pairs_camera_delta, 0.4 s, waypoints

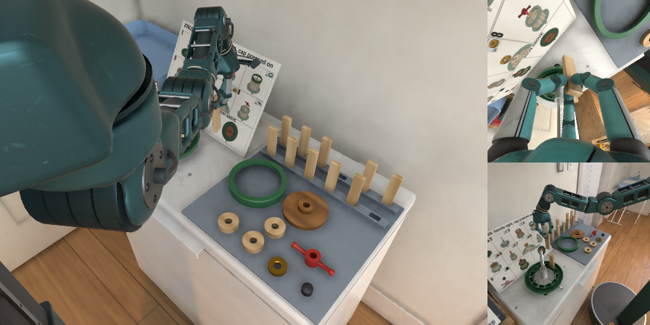R -75 -175 1015, -14 77 62, -44 52 -74, 9, tips 0 -12 151, 12 7 152, -12 7 152. Base. Camera 789, 1 -71 -71

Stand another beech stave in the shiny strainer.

position x=-83 y=+10 z=+24 rotation rx=+2.5 ry=-10.1 rz=-10.6 grip=-9 thumb thumb_x=+0 thumb_y=+5 thumb_z=-2 index index_x=-9 index_y=-8 index_z=-6 middle middle_x=+10 middle_y=-7 middle_z=-6 | base forward=+0 left=+0 turn_left=+0.0
